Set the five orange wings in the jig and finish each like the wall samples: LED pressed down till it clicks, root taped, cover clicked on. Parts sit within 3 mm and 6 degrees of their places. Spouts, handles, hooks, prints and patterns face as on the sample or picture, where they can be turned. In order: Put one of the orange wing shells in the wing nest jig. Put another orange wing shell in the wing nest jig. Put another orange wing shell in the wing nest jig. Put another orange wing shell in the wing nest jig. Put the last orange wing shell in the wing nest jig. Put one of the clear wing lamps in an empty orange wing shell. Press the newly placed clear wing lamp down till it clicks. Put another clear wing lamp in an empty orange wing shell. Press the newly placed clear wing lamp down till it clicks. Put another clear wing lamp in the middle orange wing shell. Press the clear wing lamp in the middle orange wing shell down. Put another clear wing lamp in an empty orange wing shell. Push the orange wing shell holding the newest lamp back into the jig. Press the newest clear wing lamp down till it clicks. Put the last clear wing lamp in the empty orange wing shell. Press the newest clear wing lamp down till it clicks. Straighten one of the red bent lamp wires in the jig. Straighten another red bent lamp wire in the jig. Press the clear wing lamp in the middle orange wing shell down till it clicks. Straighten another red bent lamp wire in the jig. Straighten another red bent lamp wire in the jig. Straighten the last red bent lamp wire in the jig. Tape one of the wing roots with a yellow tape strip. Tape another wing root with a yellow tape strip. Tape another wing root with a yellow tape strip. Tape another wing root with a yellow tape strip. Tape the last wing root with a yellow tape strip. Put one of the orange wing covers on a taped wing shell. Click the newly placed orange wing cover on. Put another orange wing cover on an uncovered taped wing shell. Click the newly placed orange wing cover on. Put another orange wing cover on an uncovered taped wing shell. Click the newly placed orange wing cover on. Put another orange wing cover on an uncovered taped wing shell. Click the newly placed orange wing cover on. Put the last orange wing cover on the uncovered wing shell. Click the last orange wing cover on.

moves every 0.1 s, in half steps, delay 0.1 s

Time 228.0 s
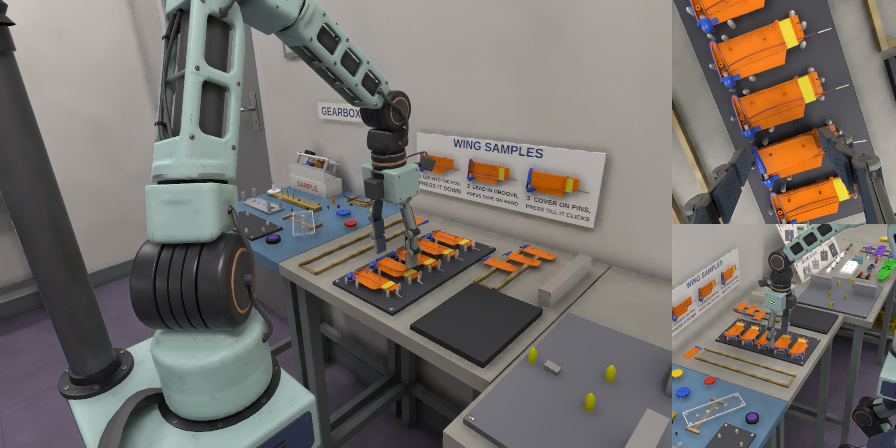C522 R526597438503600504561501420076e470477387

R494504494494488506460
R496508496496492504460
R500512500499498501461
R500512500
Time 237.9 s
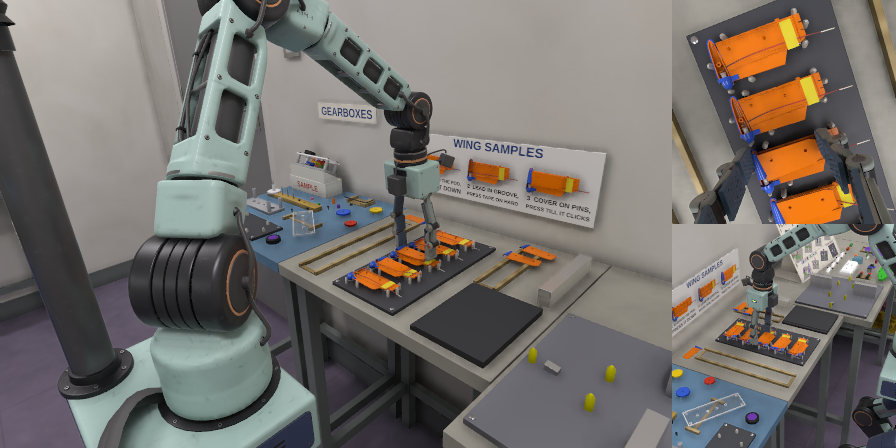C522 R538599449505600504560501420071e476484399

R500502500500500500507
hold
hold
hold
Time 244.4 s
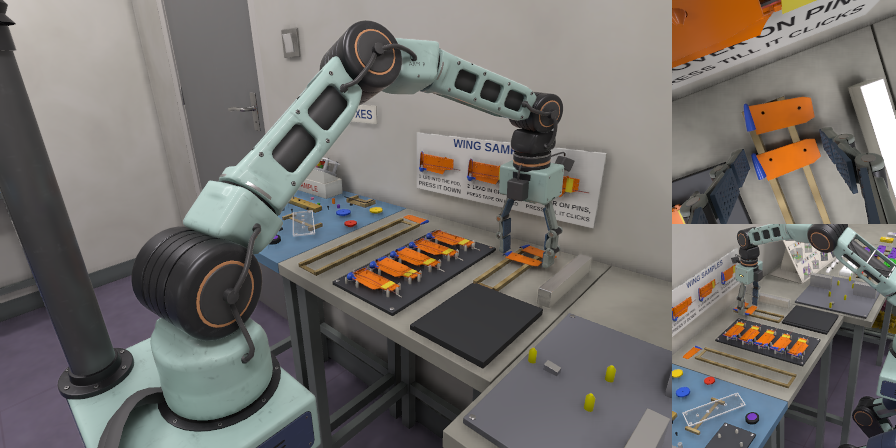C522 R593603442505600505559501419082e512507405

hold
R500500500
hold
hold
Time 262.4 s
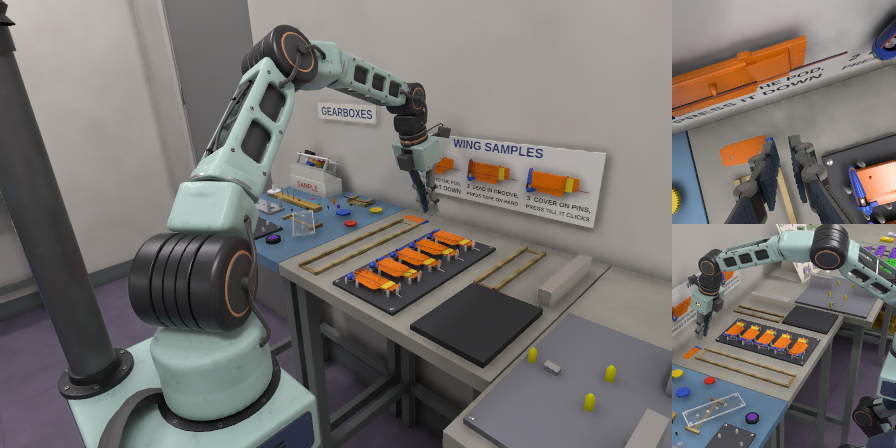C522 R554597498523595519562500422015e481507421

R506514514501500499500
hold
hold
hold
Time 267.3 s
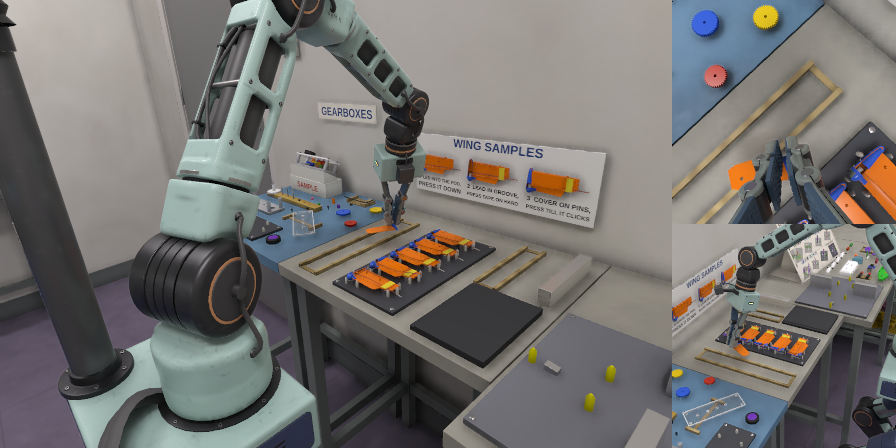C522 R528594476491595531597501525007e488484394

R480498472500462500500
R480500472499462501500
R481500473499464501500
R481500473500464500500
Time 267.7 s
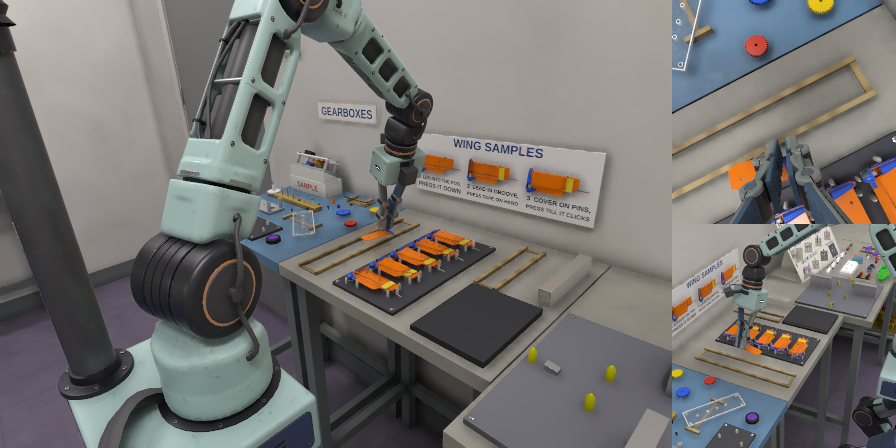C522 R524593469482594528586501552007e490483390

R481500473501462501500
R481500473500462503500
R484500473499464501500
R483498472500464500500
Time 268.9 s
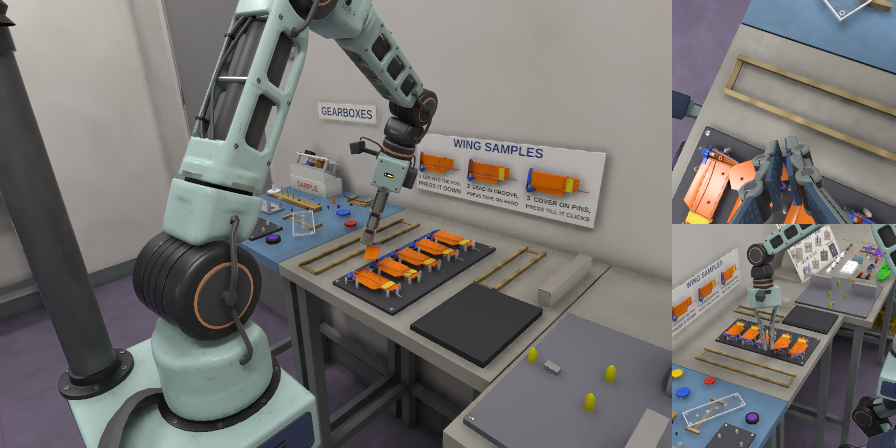C522 R513593451466594506517500599007e493482386

R488498472501464501500
R488498472501462501500
R488500472499462501500
R488500472499464501500
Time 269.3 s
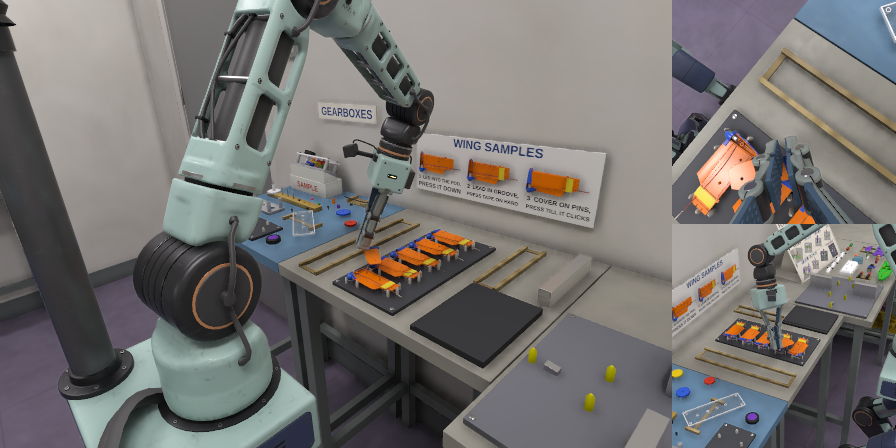C522 R511593445465594497489500599007e493481385

R487500471500464500500
R487500471500462500500
R487498473500464500500
R488498472500464500500
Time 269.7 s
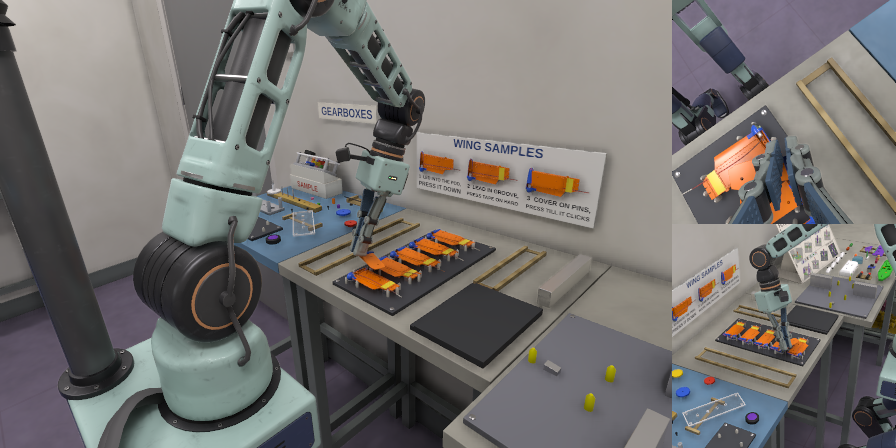C522 R508593438467594487462500592007e492481384

R490500473499464501500
R490504476499468501500
R493510482500476500500
R496514487500484500500
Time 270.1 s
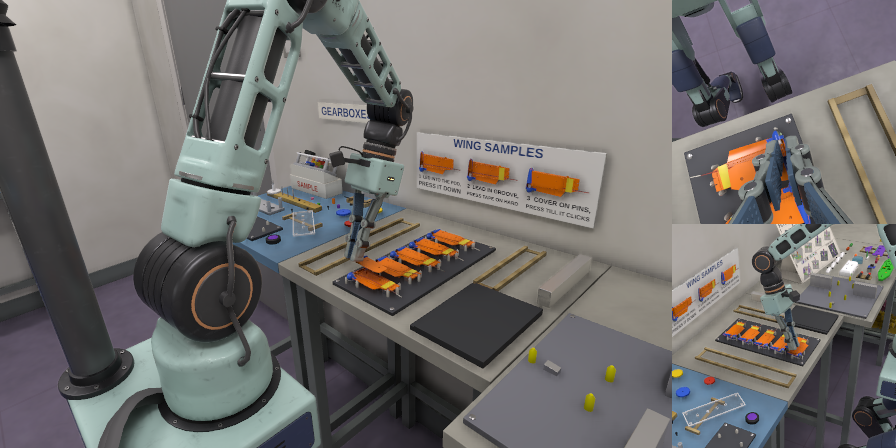C522 R506593432471593478439499579007e491479383

hold
R499504499
hold
hold
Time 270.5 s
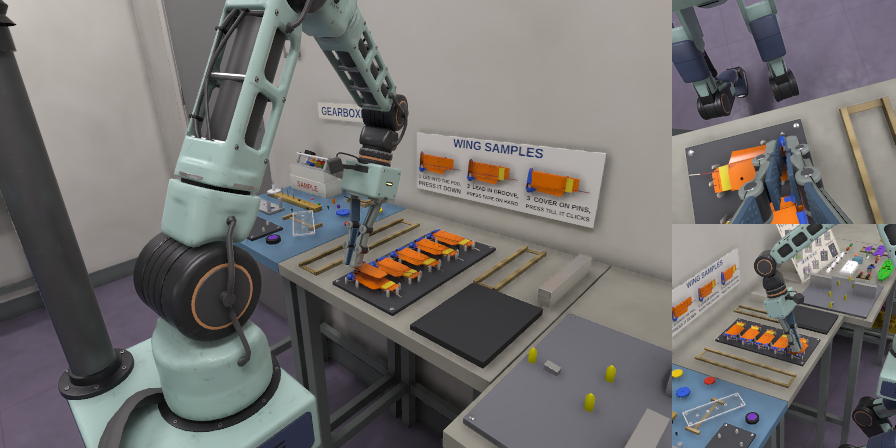C522 R505595431473593476433499574007e491480383

R501508501
R501514501499500499500
R501514499
R500510500
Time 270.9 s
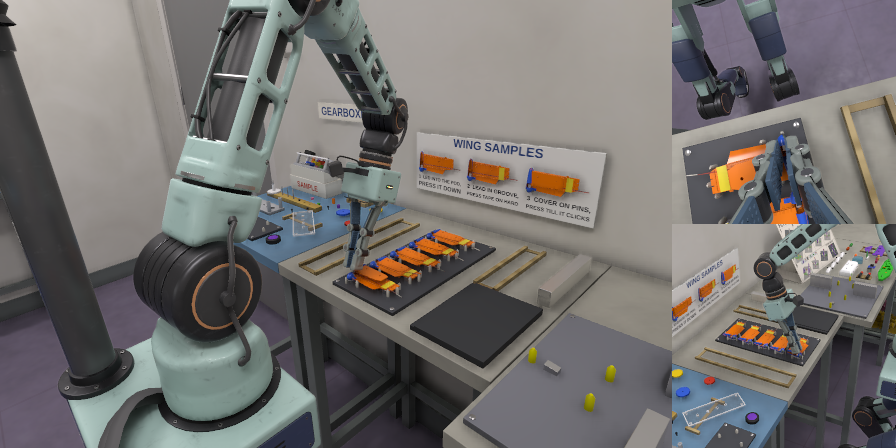C522 R505597431473593476433500575007e491480384

R500504500501500499500
hold
hold
hold
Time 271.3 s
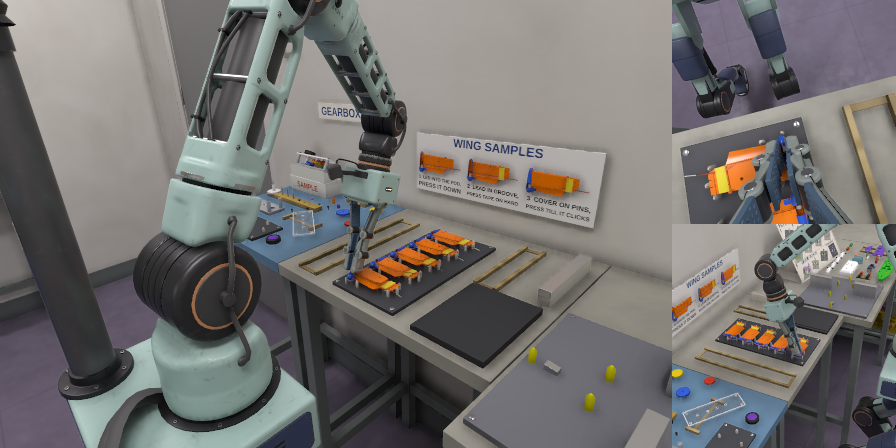C522 R505598431474594476433500574007e491480384

R500500500500500500507
hold
hold
hold
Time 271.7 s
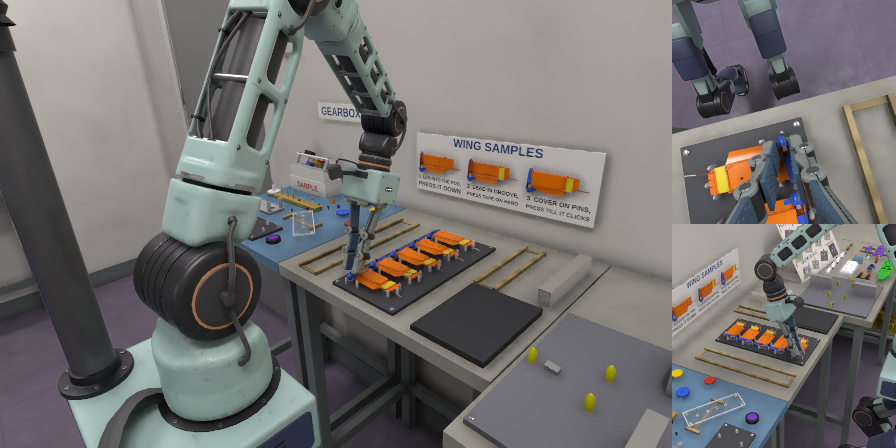C522 R505598431474594476433500574014e491480384

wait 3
R500492500
R500482500
R500486500
hold
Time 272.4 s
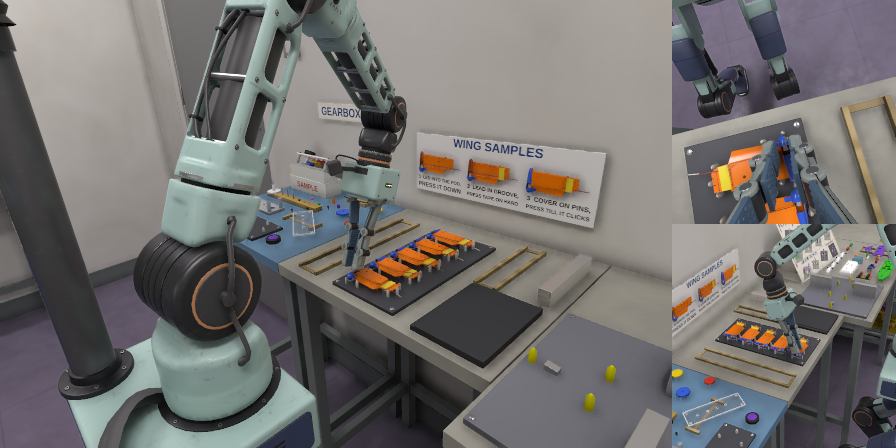C522 R505595431474594476433500574014e491480383

hold
R506500497504502496486
R511502494508504491500
R517502488514506483500
R522504485519508477500
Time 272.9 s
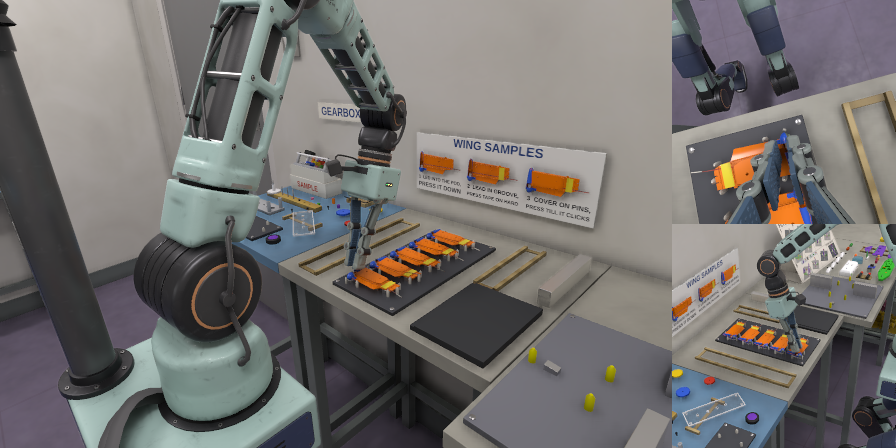C522 R506595430477595480434500575005e489478381

R525504485521508476500
R524504487518508476500
R518504490514506480500
R513502493510504487500
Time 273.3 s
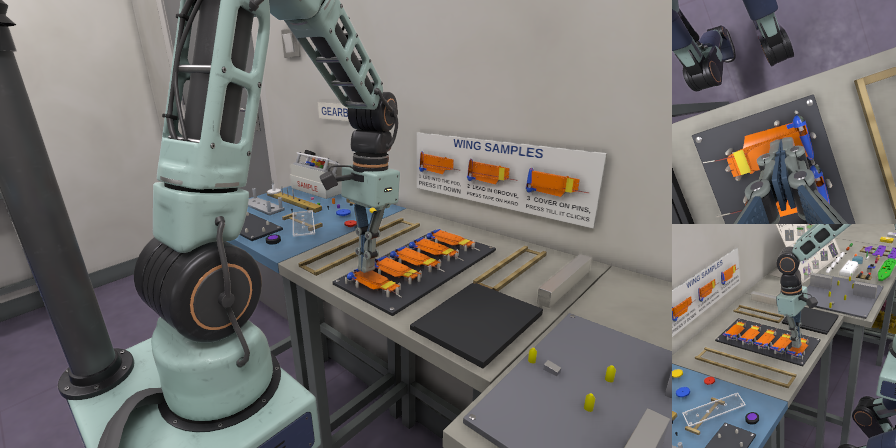C522 R512597427493600495439500579000e481473371

R506508497504502493500
R501512499
R500514500
R500512500
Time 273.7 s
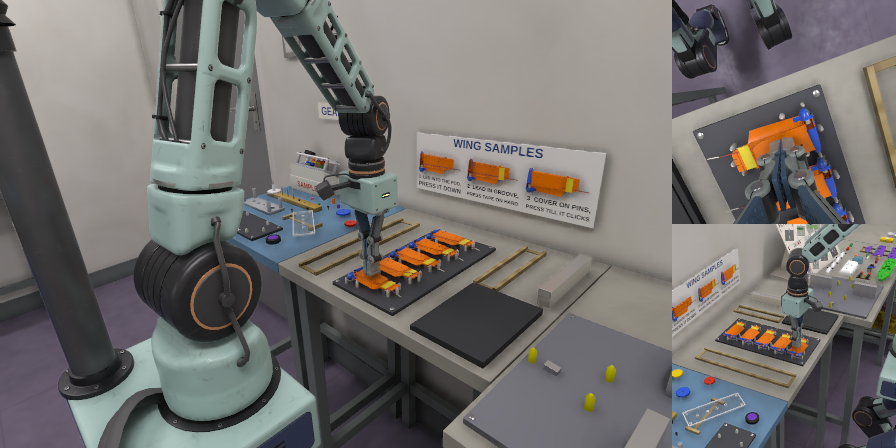C522 R513598426500600499441500580000e479472369

hold
R500506500
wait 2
R500516500
R500524500
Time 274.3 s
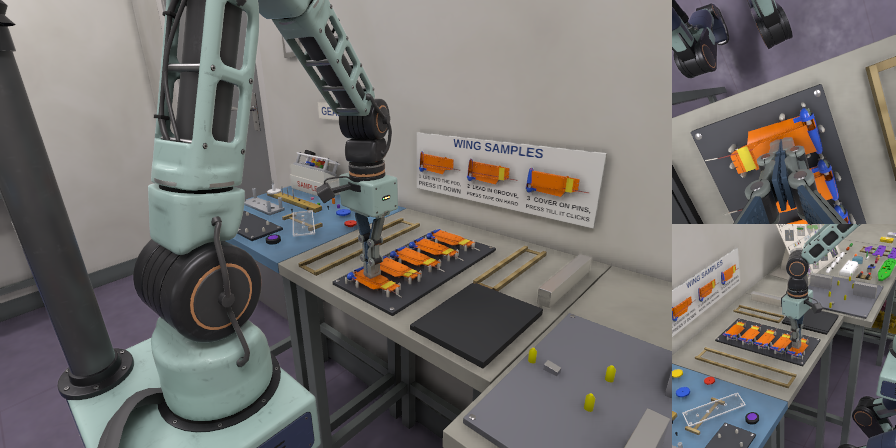C522 R513599426500600499441500580000e479472370

R500532500
R500538500
R500540500
R503504503
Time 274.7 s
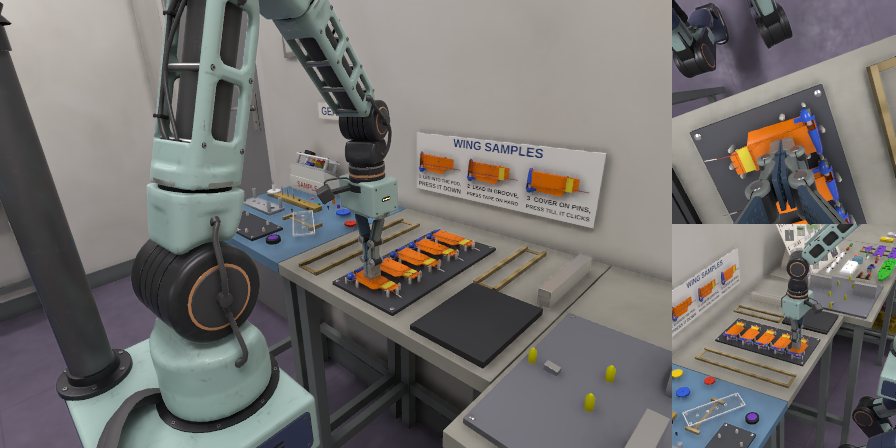C522 R513600426500600500441500580000e480472370

hold
hold
hold
hold
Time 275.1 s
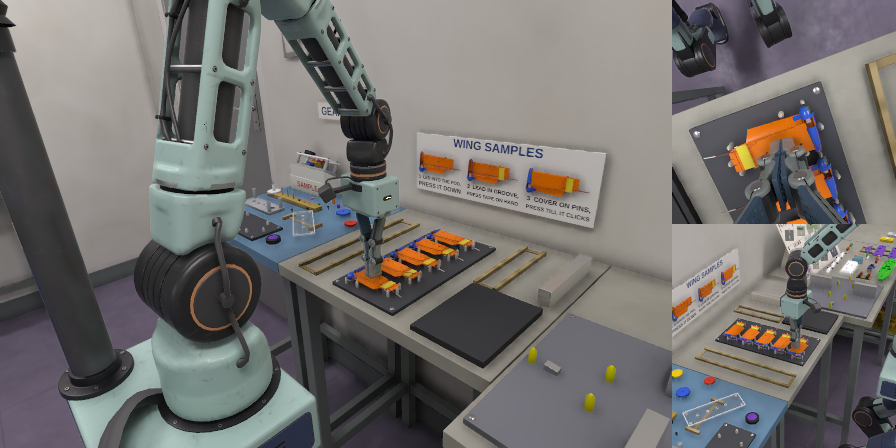C522 R514599427500600499441500580000e480472370

R499502499500500500540
R499488499500500500540
R501468501500500500540
R519446510500500500540
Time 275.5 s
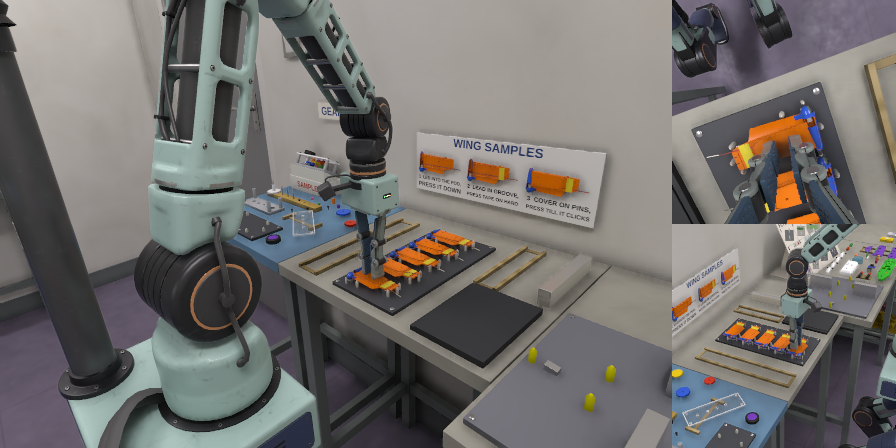C522 R514598426500600499441500580022e479472369

R533436515500500500540
R531448514499500501540
R523462511499500501540
R513482507500500500540
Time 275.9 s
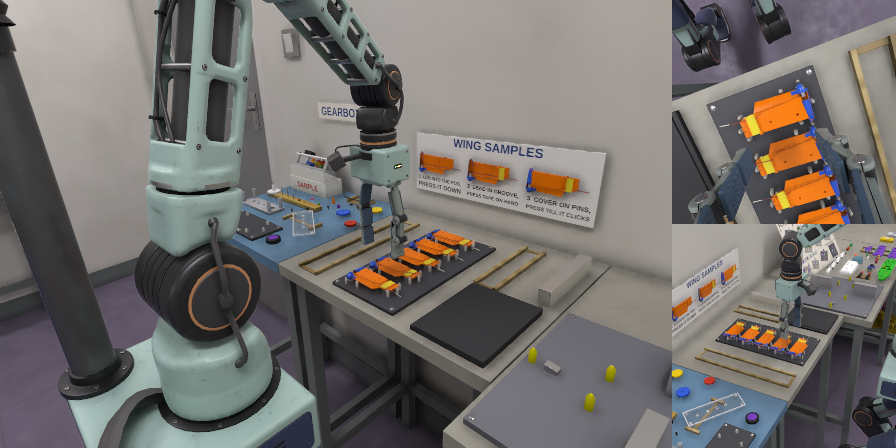C522 R519586429499600499441500580080e477471367

R504496501500500500538
R500500500
hold
hold
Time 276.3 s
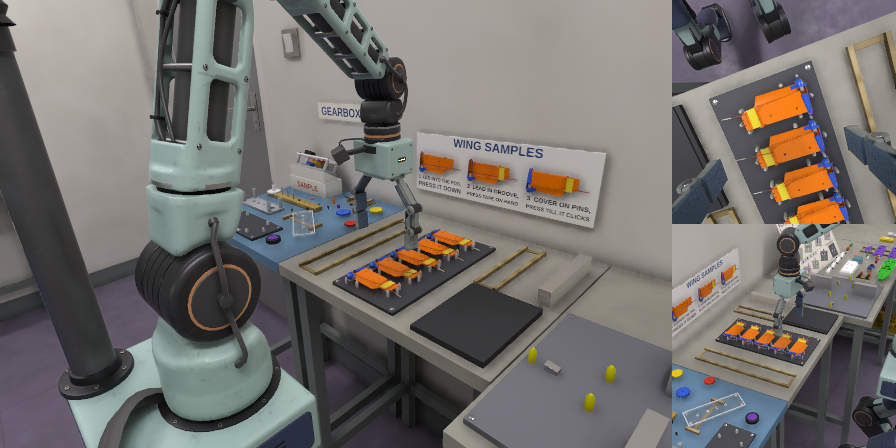C522 R521584430499600499441500580125e478471367

hold
hold
hold
hold
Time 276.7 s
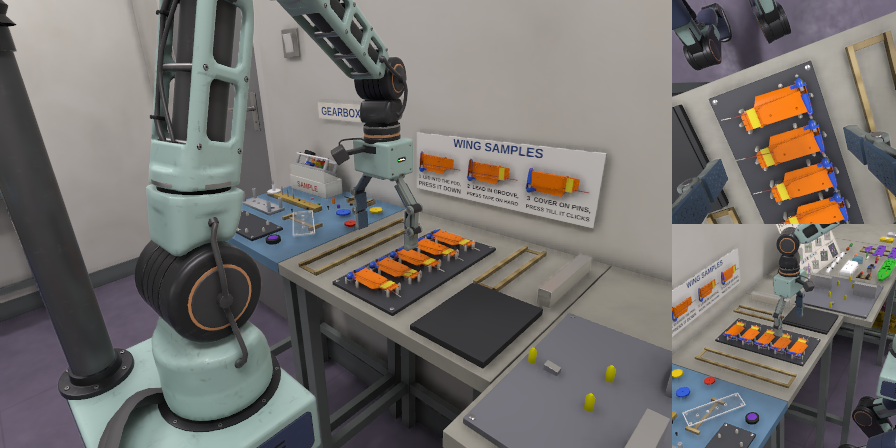C522 R520584430499600499441500580125e478471367

hold
hold
hold
hold
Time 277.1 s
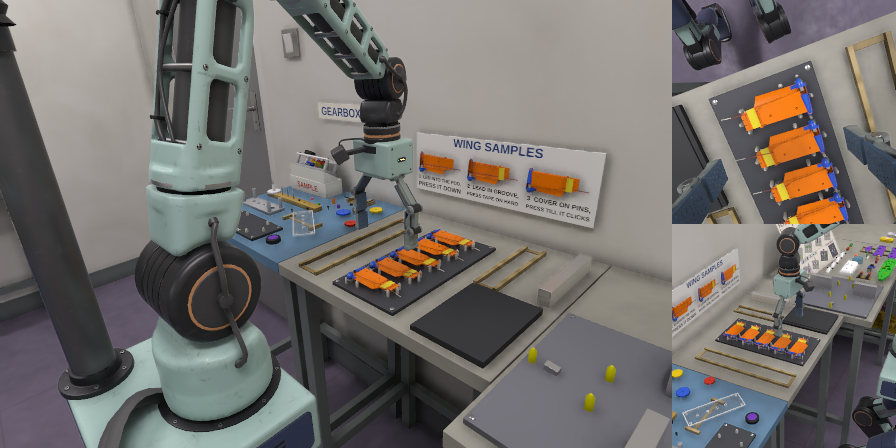C522 R520584430499600499441500580125e478471367

done
